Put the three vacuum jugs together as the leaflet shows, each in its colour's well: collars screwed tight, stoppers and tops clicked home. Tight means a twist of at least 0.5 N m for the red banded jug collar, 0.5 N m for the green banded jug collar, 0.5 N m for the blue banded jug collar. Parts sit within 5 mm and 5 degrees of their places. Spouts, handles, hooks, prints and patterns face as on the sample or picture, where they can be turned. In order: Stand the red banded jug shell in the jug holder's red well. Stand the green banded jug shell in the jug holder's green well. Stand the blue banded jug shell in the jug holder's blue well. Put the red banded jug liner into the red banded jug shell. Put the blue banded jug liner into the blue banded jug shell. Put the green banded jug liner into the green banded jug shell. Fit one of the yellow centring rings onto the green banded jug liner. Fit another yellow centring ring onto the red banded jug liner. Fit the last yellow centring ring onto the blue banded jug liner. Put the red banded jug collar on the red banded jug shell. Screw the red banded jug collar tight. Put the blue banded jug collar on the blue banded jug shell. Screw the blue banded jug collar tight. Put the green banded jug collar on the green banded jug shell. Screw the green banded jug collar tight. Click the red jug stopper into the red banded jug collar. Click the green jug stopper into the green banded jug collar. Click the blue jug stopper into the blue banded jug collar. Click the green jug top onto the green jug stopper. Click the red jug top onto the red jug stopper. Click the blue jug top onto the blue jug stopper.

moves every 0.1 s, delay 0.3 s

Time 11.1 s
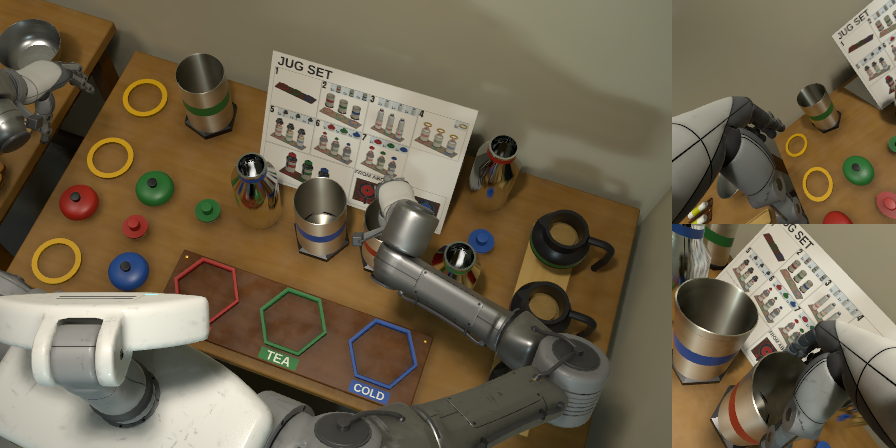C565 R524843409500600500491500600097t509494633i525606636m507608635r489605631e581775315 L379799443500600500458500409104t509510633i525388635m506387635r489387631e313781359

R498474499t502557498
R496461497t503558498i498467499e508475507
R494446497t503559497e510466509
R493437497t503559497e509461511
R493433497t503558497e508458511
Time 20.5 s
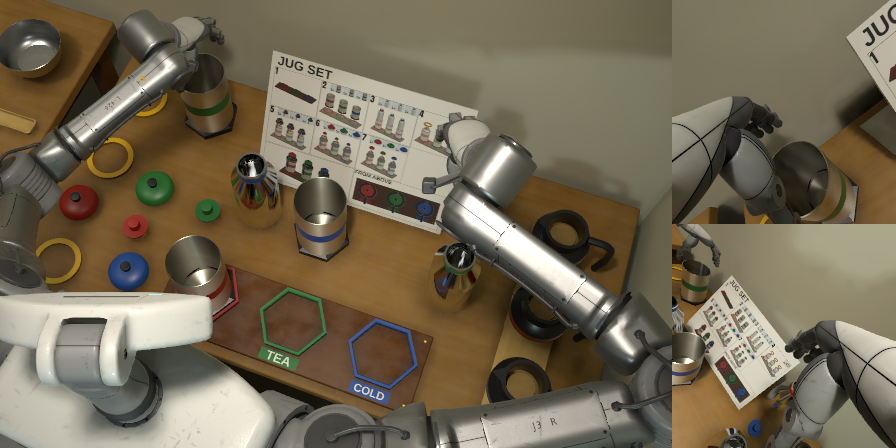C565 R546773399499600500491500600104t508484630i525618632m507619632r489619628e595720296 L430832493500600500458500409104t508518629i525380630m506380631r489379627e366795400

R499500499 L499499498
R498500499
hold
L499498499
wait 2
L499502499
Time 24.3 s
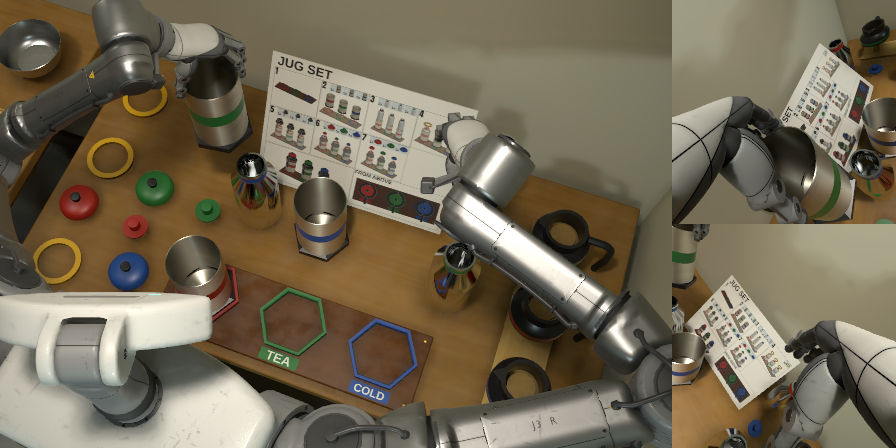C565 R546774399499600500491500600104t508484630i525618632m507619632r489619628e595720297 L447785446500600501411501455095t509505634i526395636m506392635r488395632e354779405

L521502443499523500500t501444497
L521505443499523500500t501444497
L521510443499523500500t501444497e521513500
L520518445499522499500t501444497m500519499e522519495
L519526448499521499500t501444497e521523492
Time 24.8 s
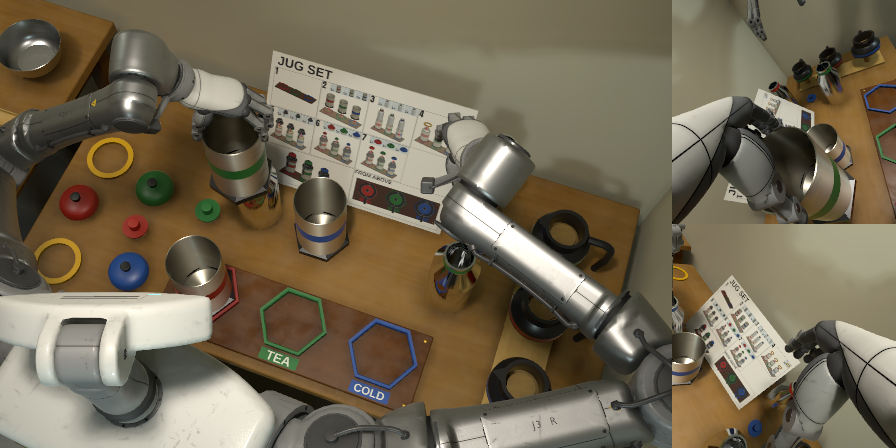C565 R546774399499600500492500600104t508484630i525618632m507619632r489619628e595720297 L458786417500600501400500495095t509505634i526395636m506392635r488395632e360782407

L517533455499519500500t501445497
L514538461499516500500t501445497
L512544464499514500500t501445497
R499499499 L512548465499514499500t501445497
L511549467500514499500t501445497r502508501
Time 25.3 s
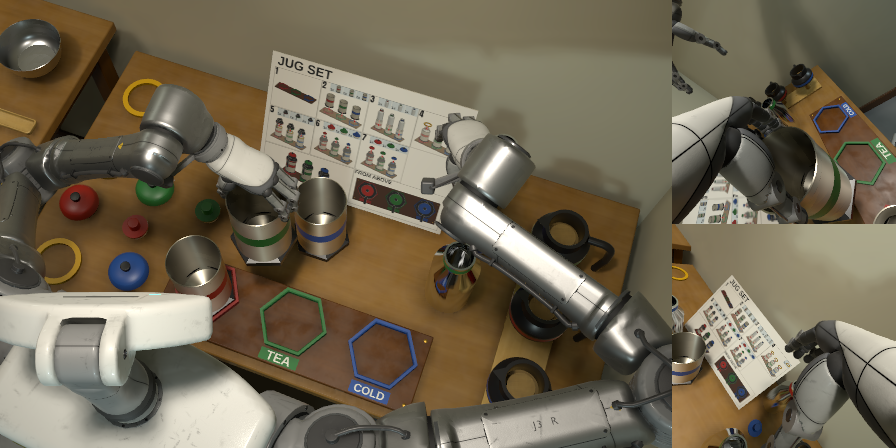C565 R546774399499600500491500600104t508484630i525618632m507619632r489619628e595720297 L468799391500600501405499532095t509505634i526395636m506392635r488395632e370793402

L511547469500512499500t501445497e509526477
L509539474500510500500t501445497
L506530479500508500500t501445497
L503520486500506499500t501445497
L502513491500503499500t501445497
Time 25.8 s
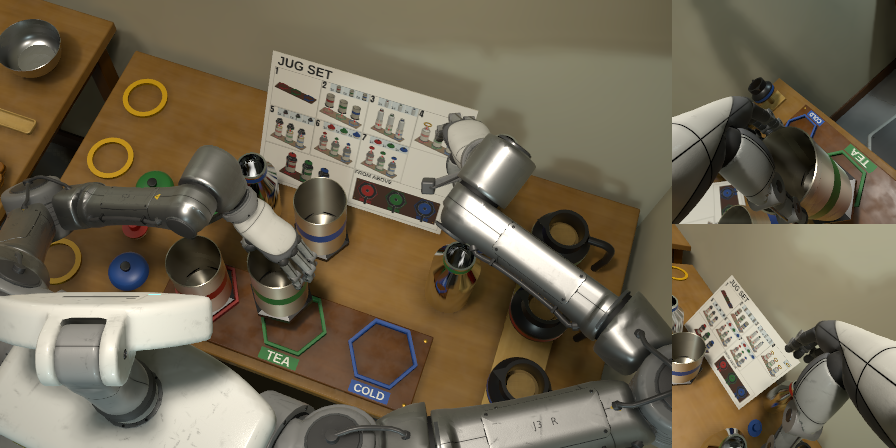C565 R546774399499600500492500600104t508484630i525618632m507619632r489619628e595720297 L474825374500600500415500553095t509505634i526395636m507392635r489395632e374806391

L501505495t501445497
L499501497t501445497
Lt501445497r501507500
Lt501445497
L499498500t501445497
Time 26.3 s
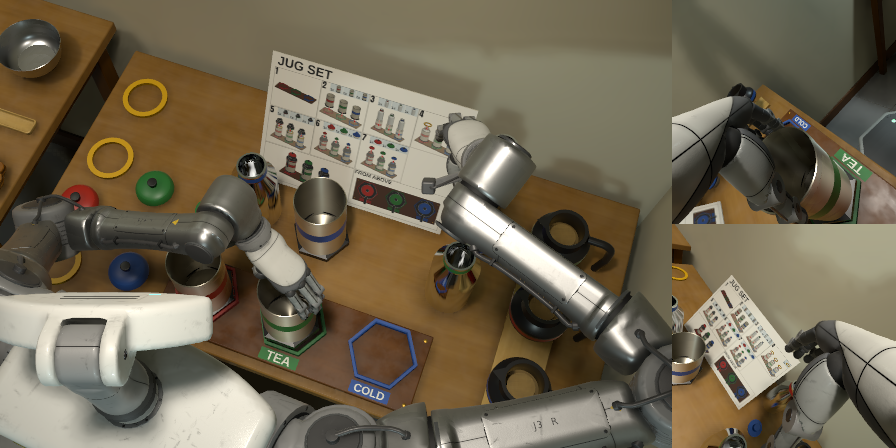C565 R546774399499600500492500600104t508484630i525618632m507619632r489619628e595720297 L476833369500600500419500559095t509505634i526395636m507392635r489395632e375809388

L499498500500501500500t501445497r501509501
L499499500t501445497
L500501500501499499500t501445497
L501503499t501445497r501508501
L501504499501499499500t501445497
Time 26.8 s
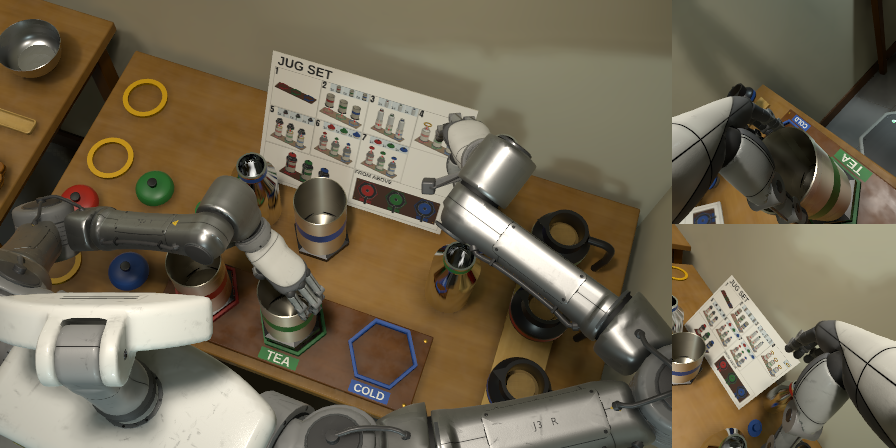C565 R546774399499600500492500600104t508484630i525618632m507619632r489619628e595720297 L476833369500600500420500560095t509505634i526395636m507392635r489395632e375809389

L500506499501500499500t500445497
L499507499t500445497
L499507499t500445497
L499505499t500445497
L499504499t499472502i498517501m500510500r501504500
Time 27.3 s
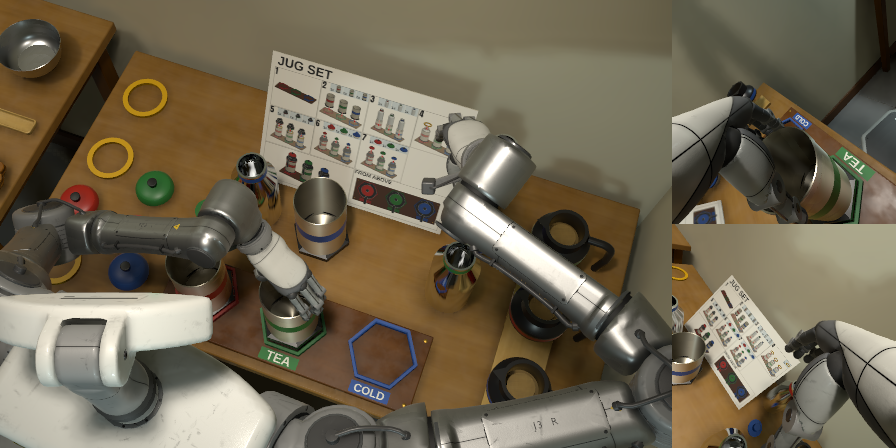C565 R546774399499600500492500600104t508484630i525618632m507619632r489619628e595720297 L477836369501600501419501559095t509505634i526395636m507392635r489395632e374810386

Lt500499500i500501500m500501500r500500501
L499499500t500501500i500499500m500499500r500499500
hold
Lt500499500i500499500m500499500r500499500
Lt500499500m500499500r500499500
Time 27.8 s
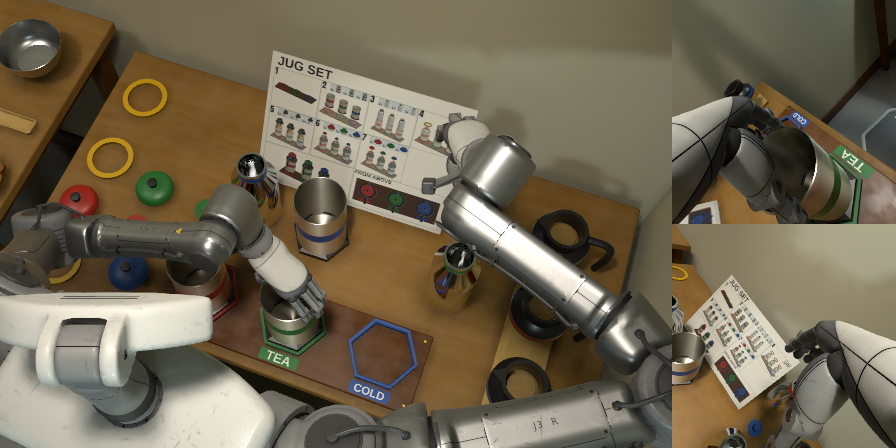C565 R546774399499600500492500600104t508484630i525618632m507619632r489619628e595720297 L477839369501600501419501559098t509507633i526394635m507391635r489394632e374811386

Lt500503499i500496500m500495499r500495500
Lt499508496i499489497m500492497r500489497
Lt499509495i499490496m500493497r500489496
Lt499505497i499494497
Lt500501500
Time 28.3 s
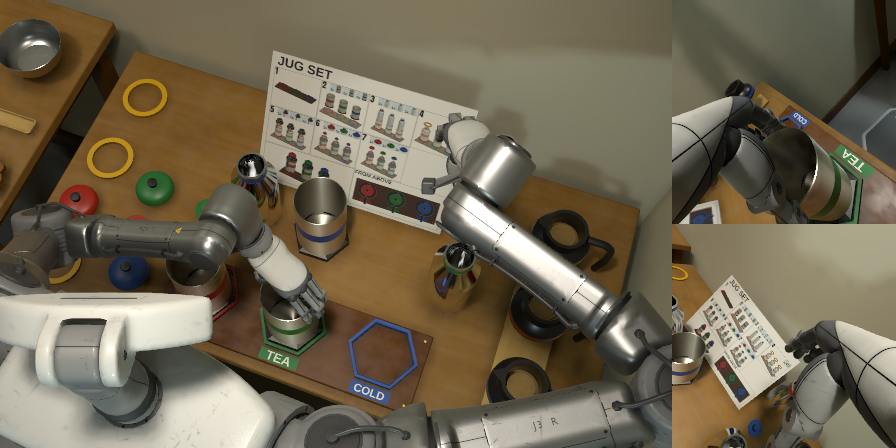C565 R546774399499600500492500600104t508484630i525618632m507619632r489619628e595720297 L477839369502600501419501559104t509512632i526387635m507385634r489388631e374811386

hold
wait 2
R501500503t500501501i500497501m500498501r500498501 L499494500t500501499i500499499m500498499r500498499
R505502508t500504503i500494503m500494503r500494503 L499488502t500502499i500498499
R512509516t501508504i500491504m500491503r500491503 L501483510
R518516524t501510503i500490503m500490502r500490502 L504482519e509489515
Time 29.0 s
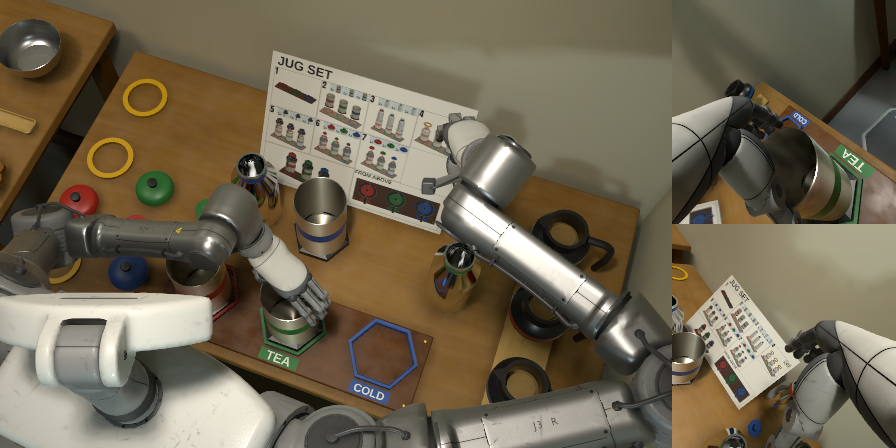C565 R546774399499600500491500600104t508484630i525618632m507618632r489619628e595720297 L477839369501600501419501559104t508516630i525381632m507382632r489381628e374811386

R524525532t502511502i500489501m500490501r500490501 L508483531500501501500e512485520
R528532537t501509501i500490500m500490500r500490500 L511486540500502501500e514481524
R531538541t501504500i500492500m500490500r500495500 L513492548499502500500e514479524
R532541542501500499500t500502500i500497500m500496500r500496500 L513499552499502500500e515481521
R531541540t500502500i500498500m500497500r500496500 L513502555500502500500e518482519
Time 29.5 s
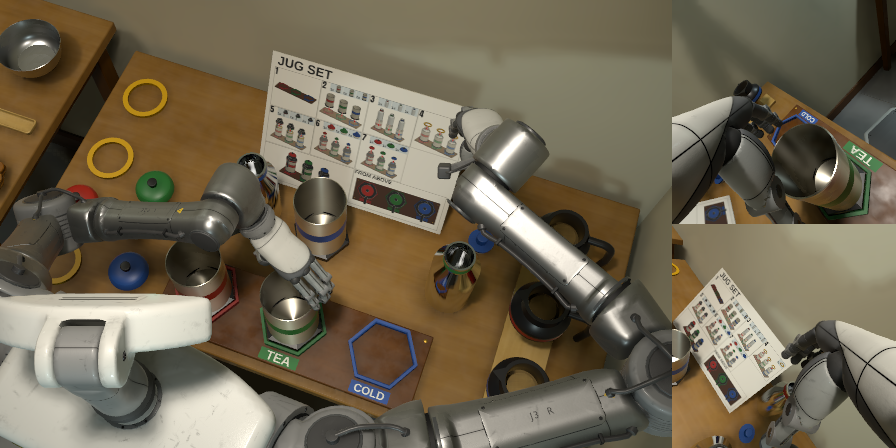C565 R555782411499600499491501600091t510497634i525603636m507605636r489605631e594726306 L480830379501600501420500560104t508518629i525379631m507380631r489379627e378804395

R529540538t500503500 L514503555501502500500
R527541535 L512502549501502500500
R525543532t500502500 L510502539
R520540526t500502500 L506501526500501500500
R515536520e480523528 L503500516
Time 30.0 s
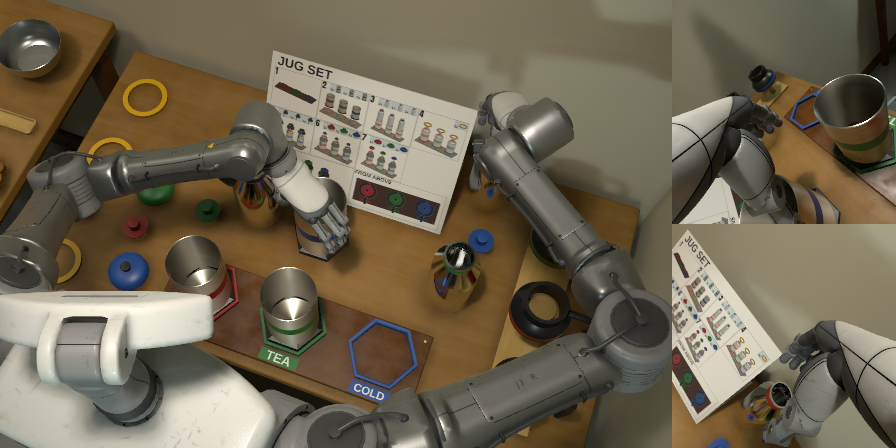C565 R572804432499600499491501600079t511502634i525597636m507597636r489598631e588739323 L487831407500600500422500563104t508518629i525379631m507380631r489379627e388794405

R509526512t500498500i500501500e484516520 L501500507
R504515506t500508500i500496500m500497500
R501506502t500499500i500501500m500500499
R499501500501500499500t500501500i500500499m500501500
Rt500498499
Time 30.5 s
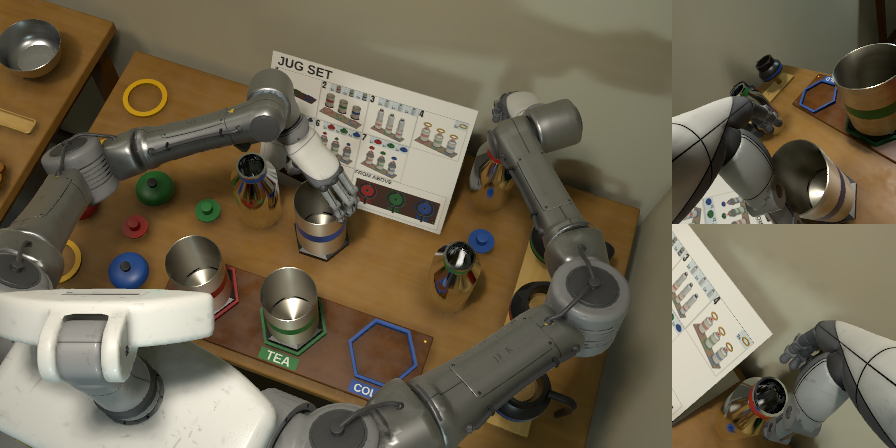C565 R581822444499600499491501600078t511503634i525597636m507597636r489598631e580749333 L490832418500600499423500564104t508518629i525379631m507380631r489379627e392791407

hold
hold
hold
hold
hold
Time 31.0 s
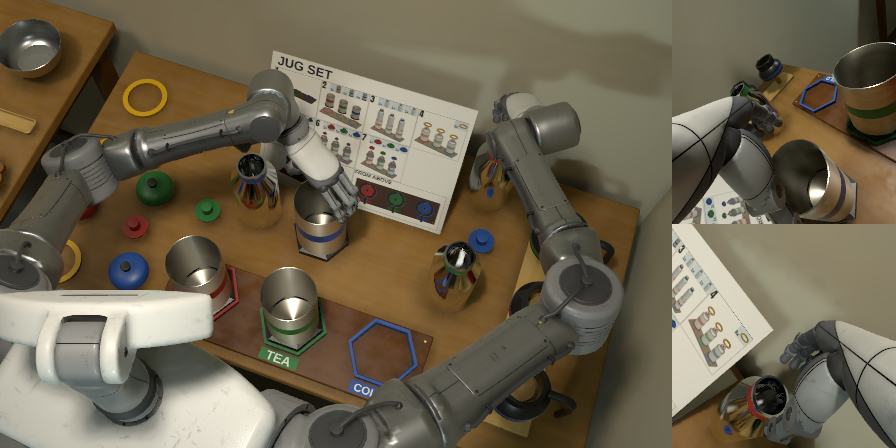C565 R581823444500600500491500600075t511505634i525596635m507597635r489598631e580749334 L490832418500600500423500564104t508518629i525379631m507380631r489379627e392791407

R499498499
hold
R498498499
hold
L499500499
L499503499
L499508499
L499513500
L499517500t501495502i500505502m500504502r500504502
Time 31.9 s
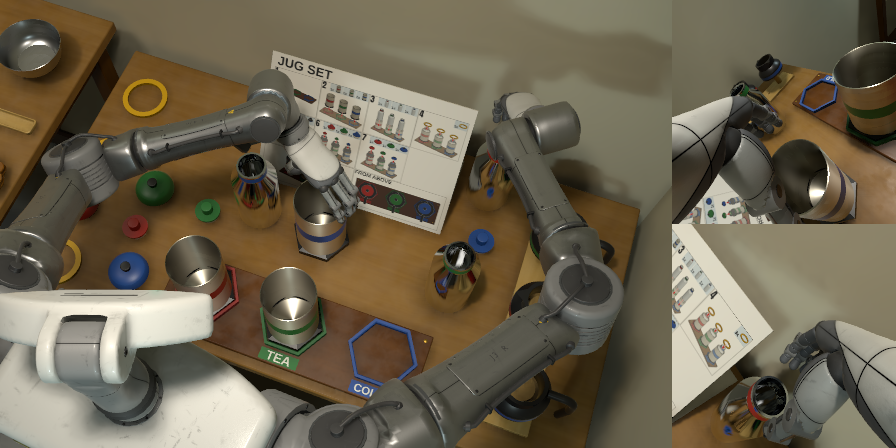C565 R581823444500600500491500600075t511505634i525596635m507597635r489598631e580749334 L490832418500600500423500564104t508518629i525379631m507380631r489379627e392791407

L499519499t501492504i500509504m500507504r500507504
L499517498t501490504i500511504m500510503r500510504
L499511499t501490503i500510503m500511502r500511502
L499505499t501492501i500508501m500510500r500511501
Lt500498500i500506500m500500501r500505500
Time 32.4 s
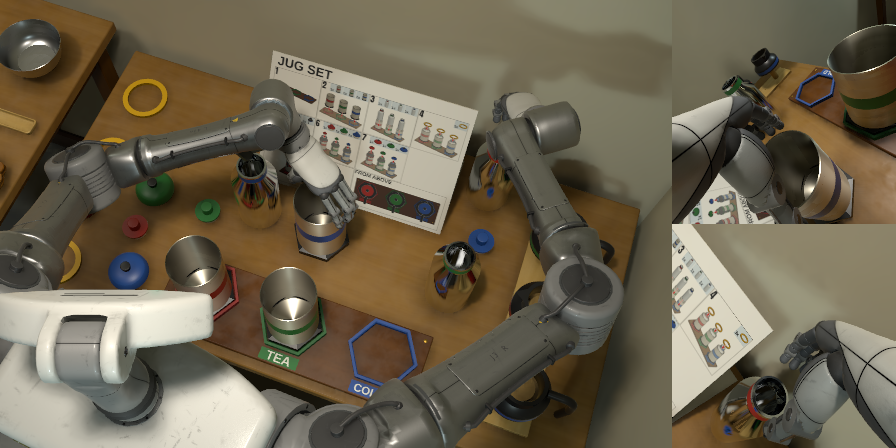C565 R581823444500600500491500600075t511505634i525596635m507597635r489598631e580749334 L490841418500600500423500564104t509511632i525388634m507387635r489386631e392794404

Lt499487502i499510502m500506501r500503500
L499500500t500464502i499520503m500512501r500505501
Lt502448498i498529502m499517500r500508501
L499497499t502452498i498527501m499515500
L500492497t502446499i498532499m500520499
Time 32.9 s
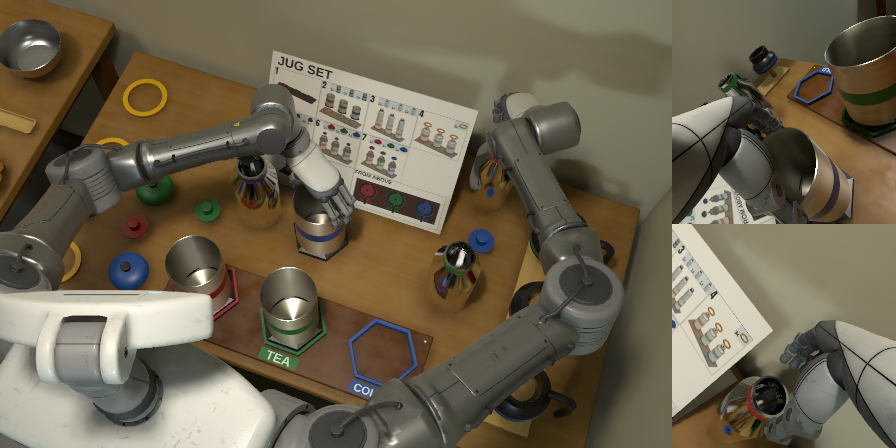C565 R581823444500600500491500600075t511505634i525596635m507597635r489598631e580749334 L490842418500600500423500564097t509507633i525395636m507392635r489395631e392795404

L502483493t502447499m500521499
L505471488t502444498i498533498
L507459482t503442497
L509451477t503442497
L511447472t503442497
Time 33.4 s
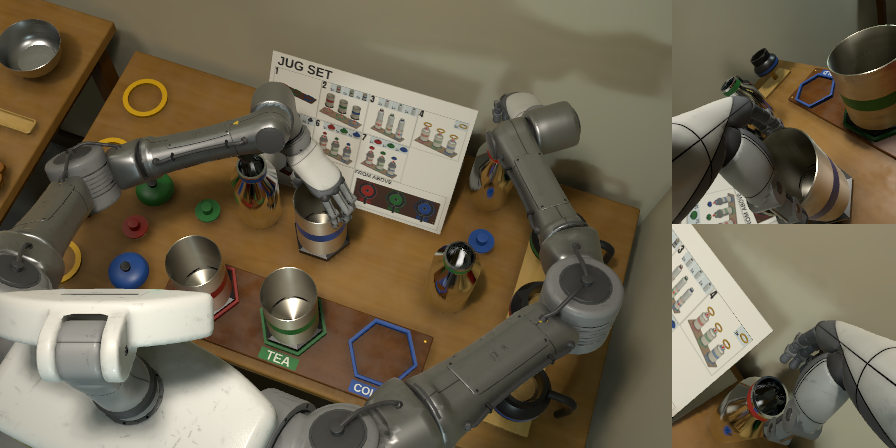C565 R581823445500600500491500600075t511505634i525596635m507597635r489598631e580749334 L491836416500600500423500564096t509506634i526396636m507392635r489395631e392793405

L514445469500501500500t503443497
L514445468t503443497
L514446467t503443497
L514451465t503443497e527486507
L516457463t503443497r501508501
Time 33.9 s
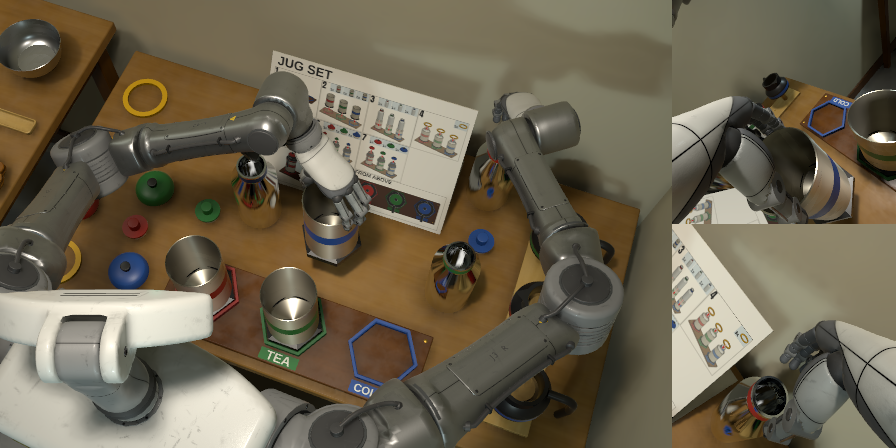C565 R581823444500600500491500600075t511505634i525596635m507597635r489598631e580749334 L498810402500600501424499564096t509506634i526396635m507392635r488395631e399786410

L517471460t503443497
L518487459t503443497i496534498
L517508460t503443497
L516526461t503443497r501507501
L515540464t503443498i497534499
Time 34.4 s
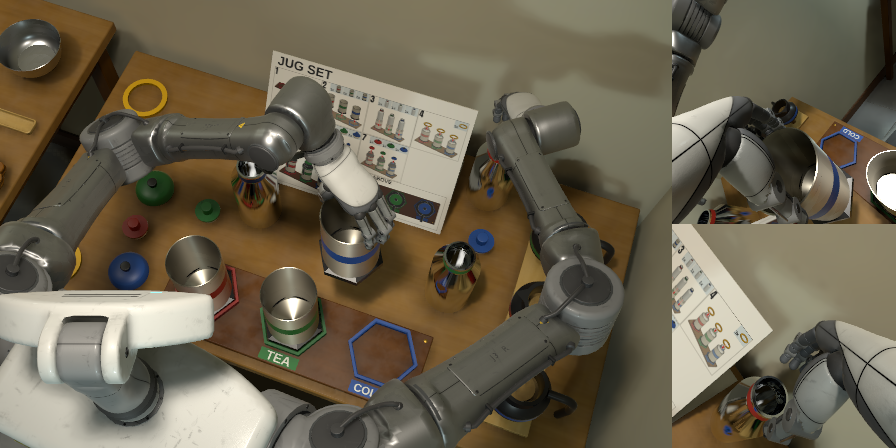C565 R581823444500600500491500600075t511505634i525596635m507597635r489598631e580750334 L507792382500600501424499564096t509506634i526396635m507392635r489395631e413780412

L514548467500501499500t503443498
L513552469t503443498e505533473
L512552470t503442497
L510548473t503442497
L508541477t502443497
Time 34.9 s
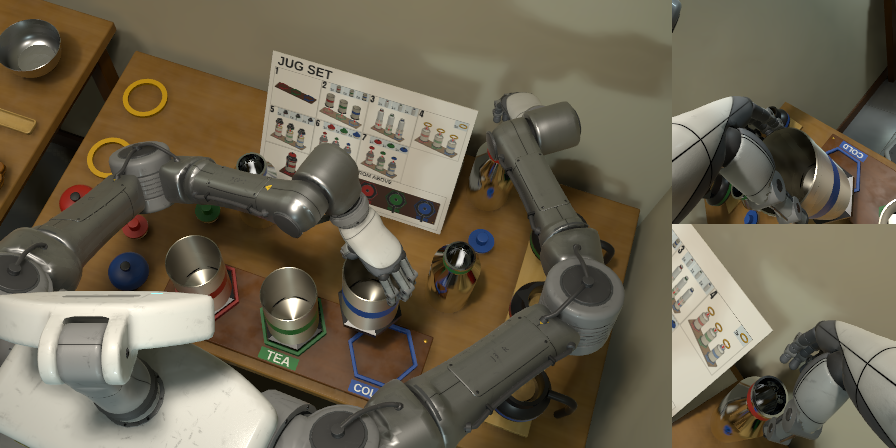C565 R581823444500600500491500600075t511505634i525596635m507597635r489598631e580750334 L516813364499600500424499565096t509506634i526396635m507392635r489395632e420793401

L506530483t502443497
L504519488t502443497
L501510493t502443497
L499503497t502443497
Lt502443497
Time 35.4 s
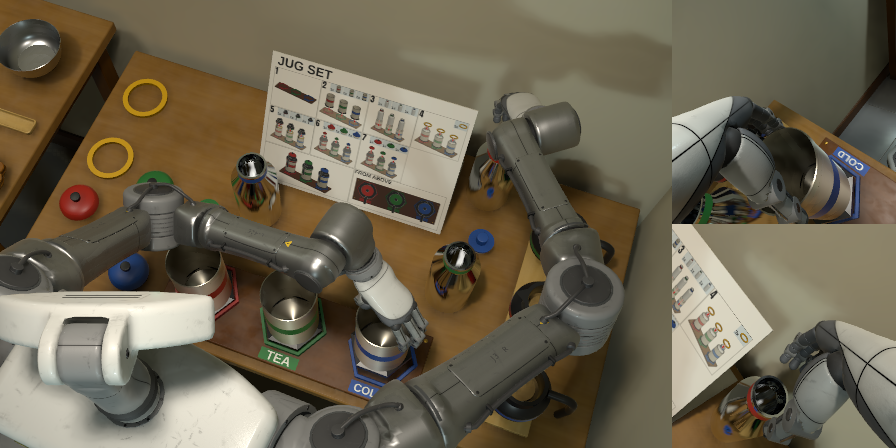C565 R581823444500600500491500600075t511505634i525596635m507597635r489598631e580750334 L521832353500600500424500565096t509506634i526396635m507392635r489395632e422803391

Lt502443497
Lt502443497
Lt502443497
Lt502443497
Lt502443497
Lt502443497
Lt502443497
Lt502443497
Lt502443497
Lt502443497
L499499499t502443497
L499500499501499500500t502443497
L499503499t502443497
L499505498t502443497
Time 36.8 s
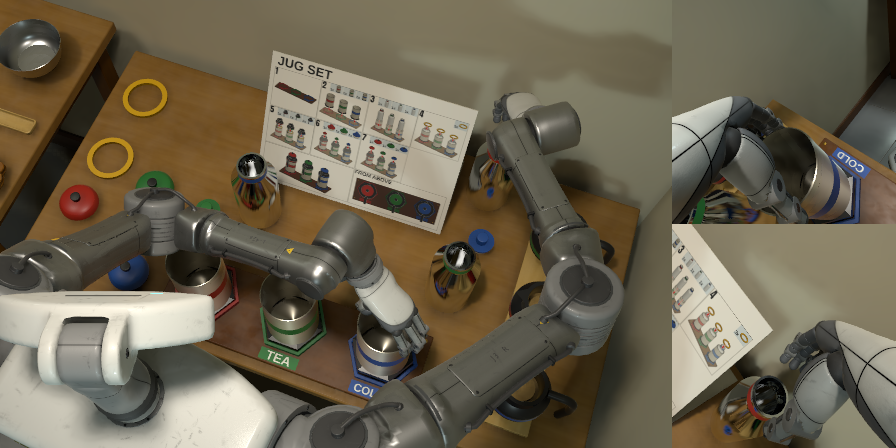C565 R581823444500600500491500600075t511505634i525596635m507597635r489598631e580750334 L521833353500600500424500565096t509506634i526396635m507392635r489395632e421804390

L499507498501500499500t502443497
L499508499t502443497m500521498
L499506500t502443497
L499504500500500500500t501457501i497526500m500516499r501505501
Lt500486502i499509501m500506500r500502500
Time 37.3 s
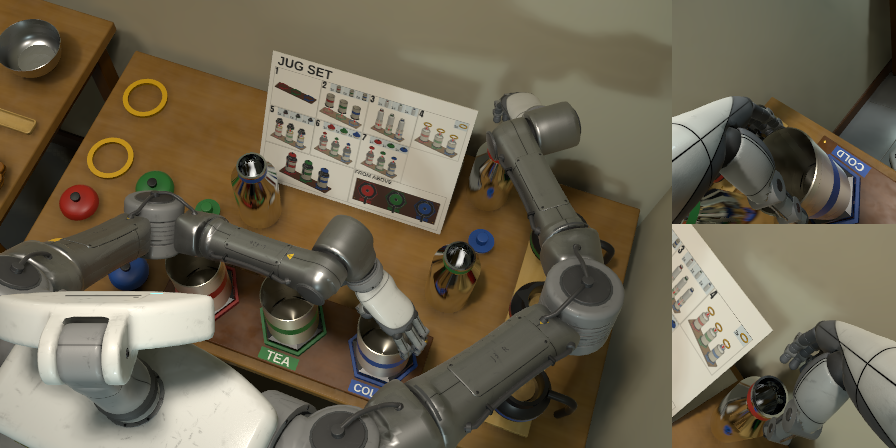C565 R581823444500600500491500600075t511505634i525596635m507597635r489598631e580750334 L521837352500600502424499565096t509506634i526396635m507392635r489395632e421805389

Lt500501500i500499500m500500501r500499500
Lm500499500
Lt500499499i500499500m500499500r500499500
Lt500499499m500499500r500499500
Lt500502498i500498500m500498500r500497500
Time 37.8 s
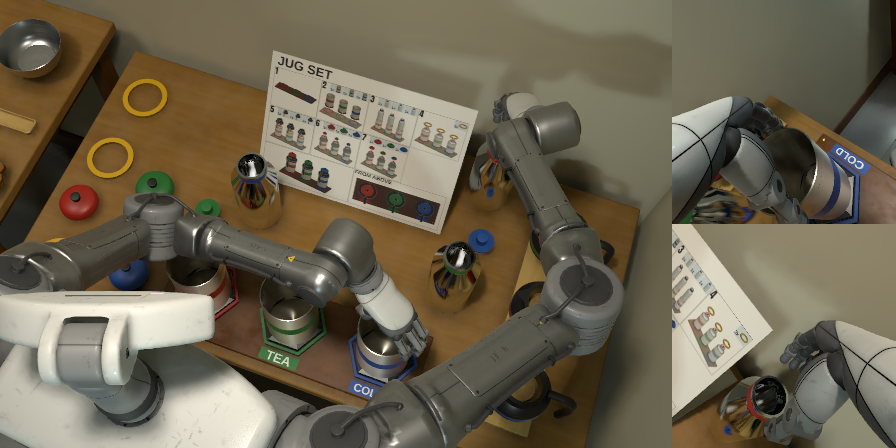C565 R581823444500600500491500600075t511505634i525596635m507597635r489598631e580750334 L521838352500600502424499565101t509510633i526394635m507391636r489393632e421806389

Lt499509495i499495500m500492497r500491498
Lt499510495i499489497m500492497r500489497
Lt499506497r500492497
hold
Lt500499501i500498499
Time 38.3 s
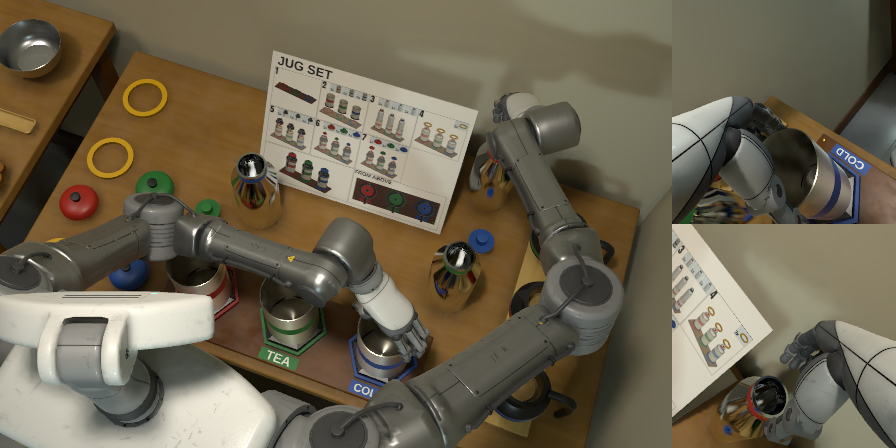C565 R581823444500600500491500600075t511505634i525596635m507597635r489598631e580750334 L521838352500600502424499565104t508516629i525387634m507383633r489384630e421805389

Lt500498502
hold
hold
hold
R498501498
R498504498
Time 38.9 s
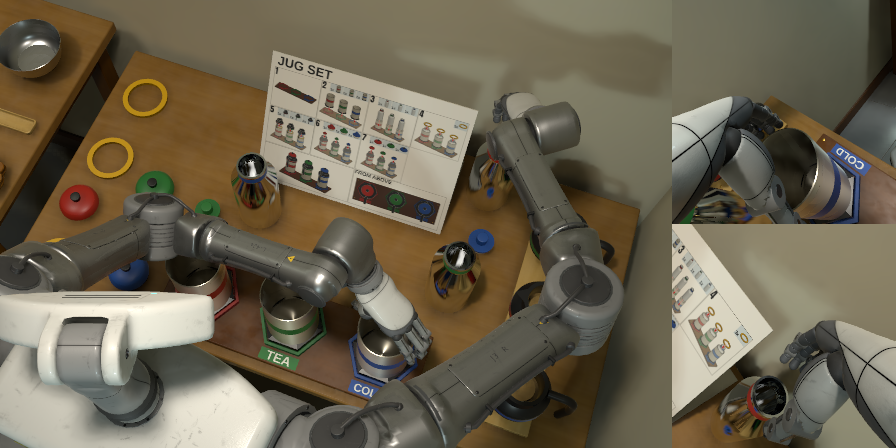C565 R581823444500600500491500600075t511505634i525596635m507597635r489598631e580750334 L521838352500600502424499565104t508516630i525382632m507381632r489381628e421805389

R499510498
R499514499t500503501i500496501m500498500r500498500
R498516499t501506501i500493501m500495500r500495500
R498516499t501509500i500490500m500492500r500492500
R498513499t502509500i500490500m500490500r500490500
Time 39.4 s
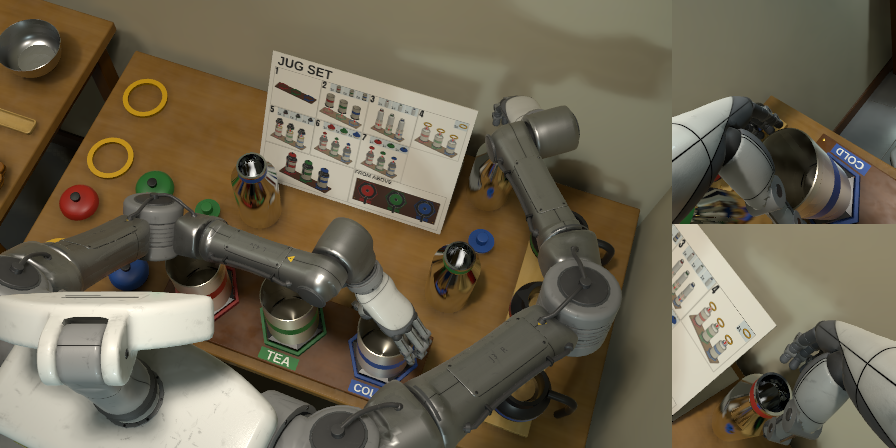C565 R581828444500600500491500600074t511506634i525596635m507597635r489597631e579752334 L521838352500600502424499565104t508516630i525382632m507381632r489381628e421806389

R498507499t501509500i500490500m500489500r500489500
R498502499t501509500i500495500m500489500r500489500
Rt500504499m500499499r500495500
Rt501518497i499490498m500497498
Rt502531492i499483496m500493497
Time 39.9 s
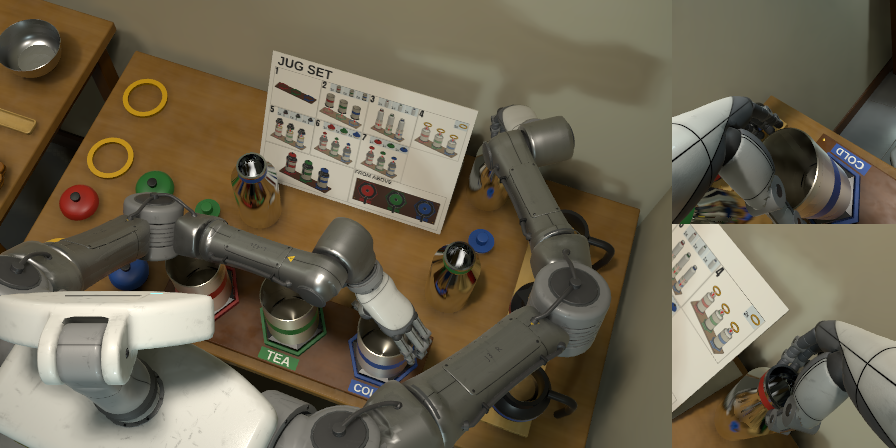C565 R581833444500600500491500600052t513515634i525583636m507584636r489582631e578756335 L521838352500600502424499565104t508516630i525382632m507381632r489381628e421805389

R498498499t503534492i498480496m500490498 L499498499
R498493499t503535491i498478495m500487498r500499500 L498494500
R497486499t503535491i498477495r500497500 L496488502
R497473499t503535490 L493483508
R497461498t503535490e507477498 L489480514
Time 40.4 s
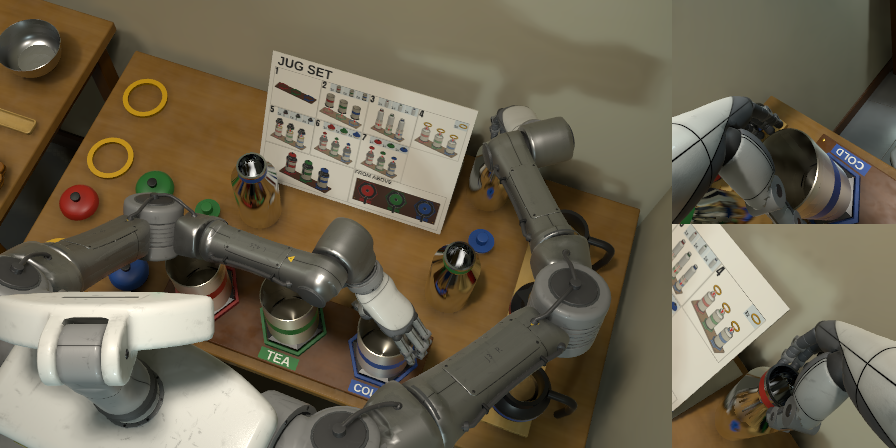C565 R581833444500600500491500600050t513518634i525583635m507585635r489580631e578756335 L521837352500600502424499565104t508516630i525382632m507381632r489381628e421805389

R496448497500499500500t503535490 L482478524
R495439498t503535491 L476478533
R495434498500499500500t503535491 L471481541
R495433498500499500500t503535490e503466498 L468487545e468486518
R495433498t503535490e501466500 L466490549499500501500e481493507
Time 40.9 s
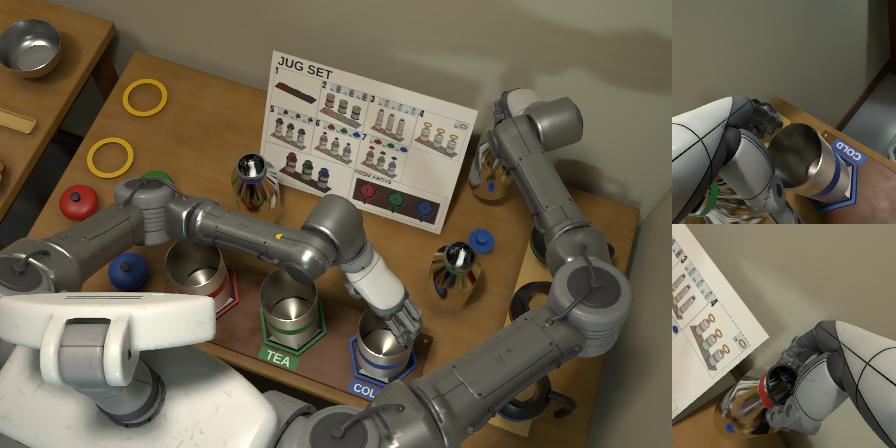C565 R580813444500600500490500600050t513518634i526583635m507585636r489578631e583743332 L515827362501600502424499565104t508516630i525381632m507381632r489381628e415801397

R495433498500499500500t503535490e499468501 L465491551e465483517
R495434497t503535490e497470502 L464491552e462476522
R494435497499499500500t503535491e495470505 L464490553
R490440496499498500500t503535491e494473504 L465491551
R484449494500496500500t503535491e495477503 L466491549
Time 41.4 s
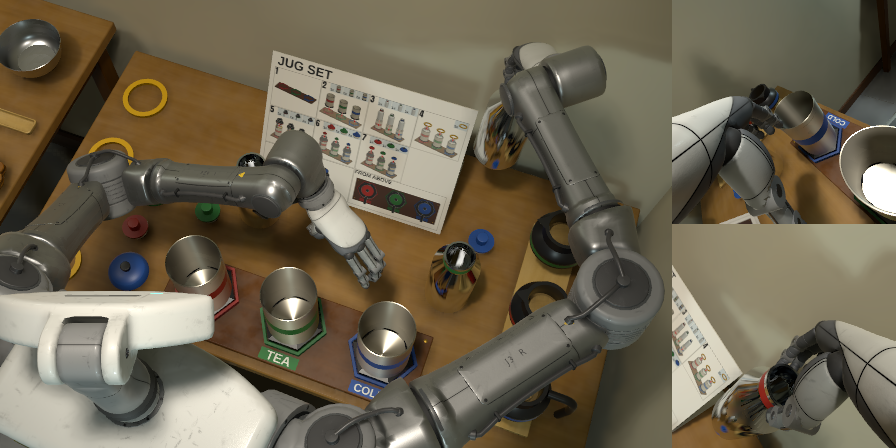C565 R579779443500600501489499599050t513518634i526583635m507585636r489577631e584726329 L498822388500600501424500565104t508516630i525381632m507381632r489381628e396793406

R475463489500494500500t503535490 L466491549
R466476485500491500500t503535490 L466490550
R454492481499488500500t503535490 L467491549
R447503479500487501500t503535491 L467491548
R443510477500486501500t503535491 L466491549
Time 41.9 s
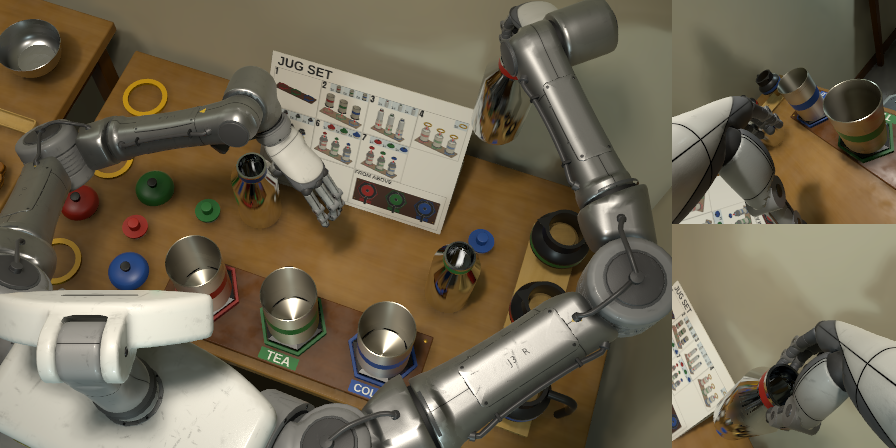C565 R569756439501600501480500598050t513518634i526583635m507585636r489577631e584714326 L480817415500600501424500565104t508516630i525381632m507381632r489381628e380783411

R440512475500485501500t503535490e501504500 L466490551500500501500
R437513474499484500500t503535490e499503503 L465490552
R436513474499484501500t503535491e497505508 L465490551
R437513474499484501500t503535491e496508511 L466490549
R439513475500484501500t503535490e494508514 L467491548
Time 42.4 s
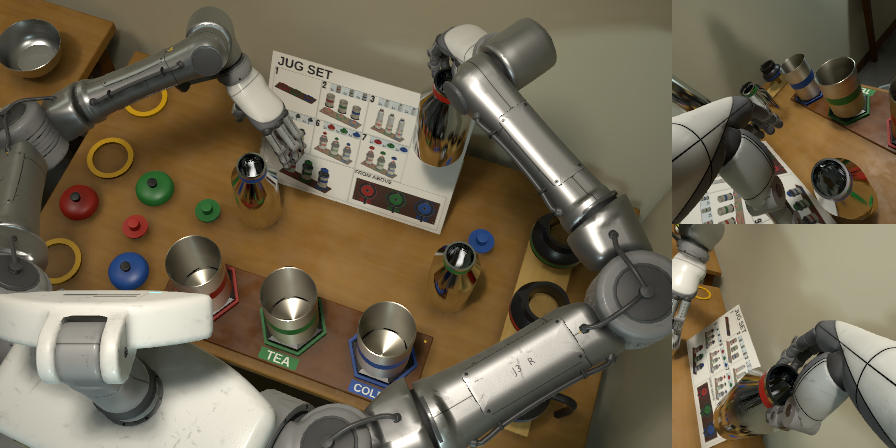C565 R539761427501600501456500590050t513518634i526583635m507585636r489577631e586715323 L462813442500600500424500565104t508516630i525381632m507381632r489381628e373773415

R440513475500485501500t503535490e492508517 L468491548
R441513475499485501500t503535490e490509520 L469491546
R441513475499485501500t504535491e487508523 L474492538500500501500
R440512475500485501500t504535491 L480494530
R441511476500485501500t504535490 L486496520
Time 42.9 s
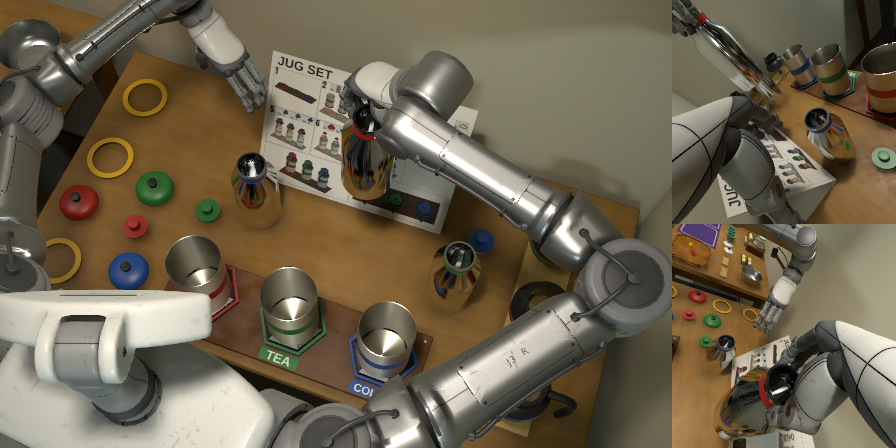C565 R508768415501600500433500574050t513518634i526583635m507585636r489577631e583718330 L445808469501600500424501565104t508516630i525381632m507381632r489381628e375763419

R442512475500484501500t504535490 L491497512
R442512475500485501500t504535491 L496498505
R442511475500485500500t504535491
R442511475500485500500t504535490
R442511475500485501500t504535490
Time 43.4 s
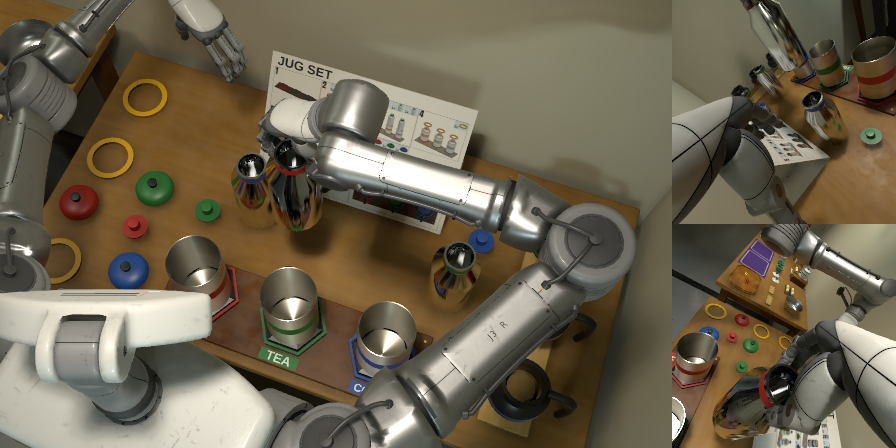C565 R477775403500600501415500553050t513518634i526583635m507585636r489577631e573723344 L438807479500600499424501565104t508516630i525381632m507381632r489381628e381758422

R443511475500486501500t504535491e463508531
R446511476500486501500t504535491
R453509479500488501500t504535490m499487496
R462507483500490501500t504535490
R475504488500493501500t504535491
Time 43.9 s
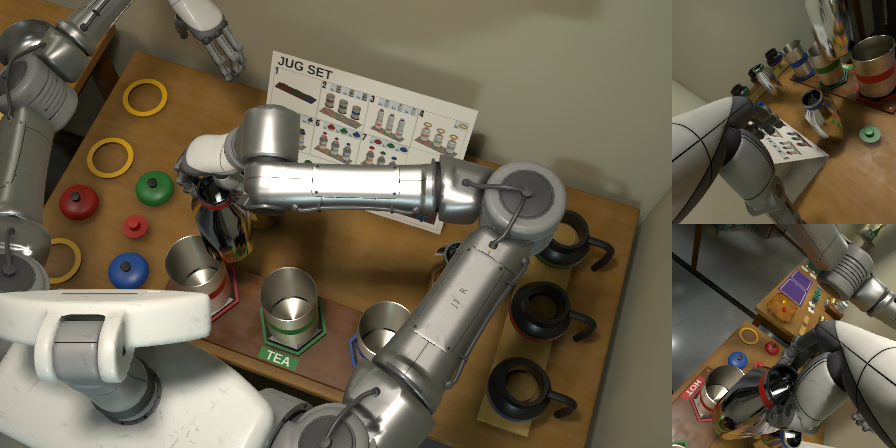C565 R446781391501600500404501528050t513518634i526583635m507585636r489577631e555727361 L438807480500600499424500565104t508516630i525381632m507381632r489381628e382758422

R485502491500496501500t504535490
R494500495500498500500t504535490
Rt504535490
Rt504535490
Rt504535490i497477495
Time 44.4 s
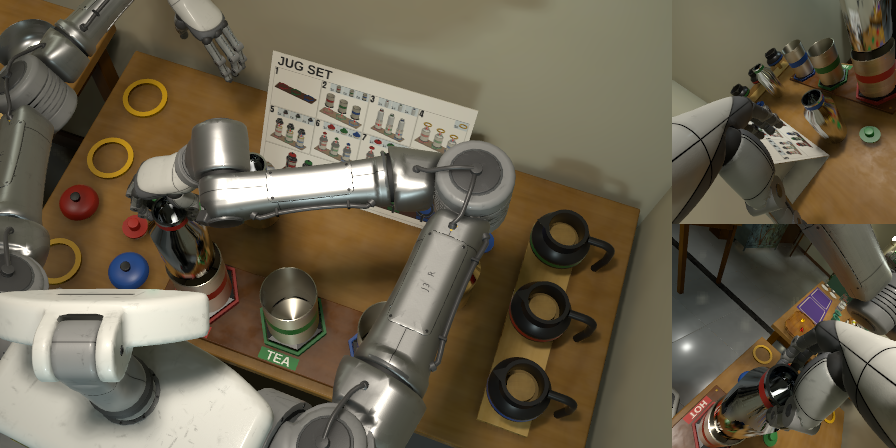C565 R433784386500600500401500517049t513518634i526583635m507585635r489577631e545730367 L438807480500600499424500565104t508516630i525381632m507381632r489381628e382758422

R500499498t504535490
Rt504535490
Rt504535490 L501498497
Rt504535490 L502498496
Rt504535490
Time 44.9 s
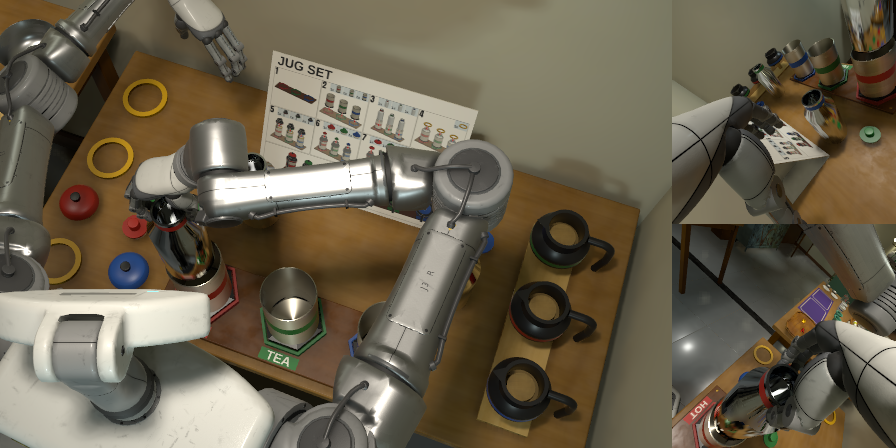C565 R433784386500600500401500517050t513518634i525583636m506585635r489577631e544730367 L438807480500600499424500565104t508516630i525381632m507381632r489381628e382758422

Rt504535491
Rt504535490
Rt504535490
R501499499t504535490
R502501500t504535490
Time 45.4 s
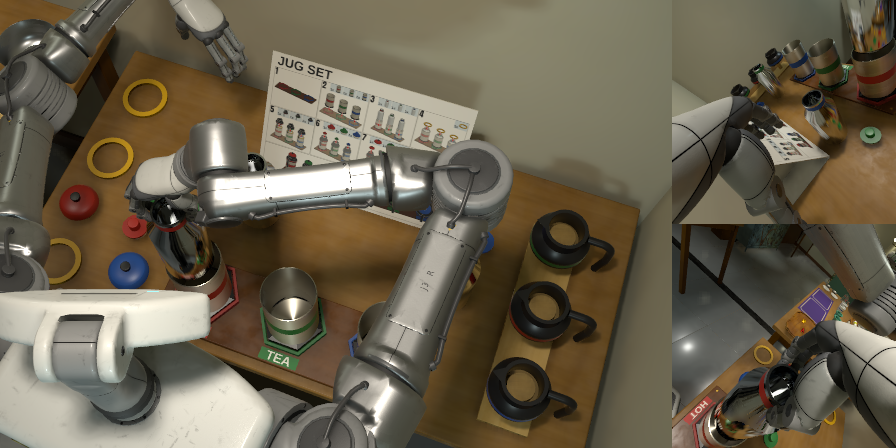C565 R433784386500600500401500517050t513518634i525583636m506585635r489577631e544730367 L438807479500600499424500565104t508516630i525381632m507381632r489381628e381758422

R503505500t503535490
R502510499t503535490
R502516499t503535490
R501525498t503535490m500488497
R500533498t503535490
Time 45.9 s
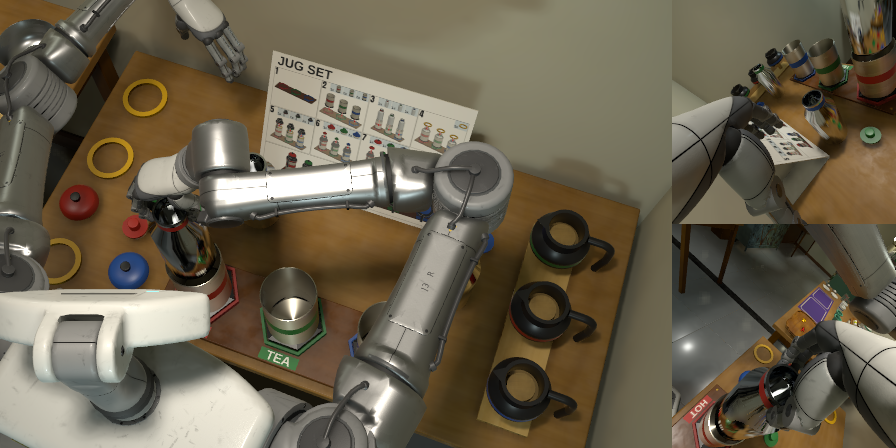C565 R434787386500600500401500517050t513518634i525583636m506585635r489577631e545732367 L438807479500600499424500565104t508516630i525381632m507381632r489381628e381758422

R500540498t503535490
R500544498t503535490
R501545498t503535490
R500544498t503535490
R500541498t503535490
